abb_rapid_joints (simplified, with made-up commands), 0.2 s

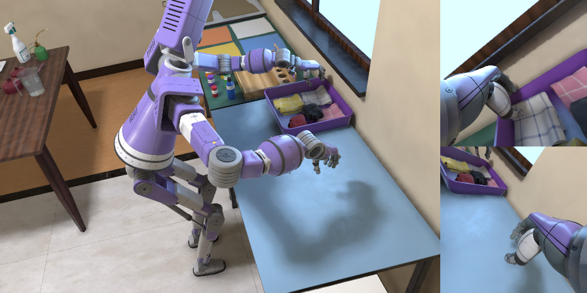R joints 99 81 -83 101 95 -41 -16, 506 -363 895, 3 1 -100, 87 50 3, 37, tips 15 21 124, 21 73 125, 4 73 125, -13 73 122. L joints 78 30 -44 73 23 -49 35, 725 205 871, 31 -1 -95, -95 1 -31, 43, tips 15 -18 125, 21 -76 126, 4 -76 125, -13 -76 122. Torso joints 405. Base. Camera 67 -1238 1876, 7 75 -66, 97 -21 -13
T_ROB_R: MoveAbsJ [98.5,81.5,-82.6,100.6,94.8,-40.8,-15.7], v10, fine, tool0;
T_ROB_R: g_MoveTo 36.6;
T_ROB_R: Set_thumb [14.7,21.1,124.3];
T_ROB_R: Set_index [21.5,72.6,125.2];
T_ROB_R: Set_middle [4.1,72.8,125.4];
T_ROB_R: Set_ring [-13.0,73.3,121.8];
T_ROB_L: MoveAbsJ [77.8,29.9,-44.5,73.5,22.9,-49.4,34.6], v10, fine, tool0;
T_ROB_L: g_MoveTo 42.5;
T_ROB_L: Set_thumb [14.6,-18.0,124.6];
T_ROB_L: Set_index [20.8,-75.6,125.7];
T_ROB_L: Set_middle [4.2,-75.5,125.4];
T_ROB_L: Set_ring [-12.7,-76.2,121.8];
Set_torso [405.2];
Set_base [0.0,0.0,0.0];

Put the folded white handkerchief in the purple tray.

T_ROB_R: MoveAbsJ [98.6,81.5,-82.5,100.7,94.7,-40.9,-15.7], v10, fine, tool0;
T_ROB_R: Set_thumb [15.0,21.3,124.3];
T_ROB_R: Set_index [21.4,72.6,125.2];
T_ROB_R: Set_middle [4.2,72.7,125.3];
T_ROB_L: MoveAbsJ [78.8,32.7,-43.9,80.6,26.3,-57.6,34.6], v200, fine, tool0;
T_ROB_L: g_MoveTo 49.6;
T_ROB_L: Set_thumb [14.6,-12.0,124.6];
T_ROB_L: Set_index [20.8,-81.6,125.7];
T_ROB_L: Set_middle [4.2,-81.5,125.4];
T_ROB_L: Set_ring [-12.7,-82.2,121.8];
Set_base [-0.2,-0.3,0.0];
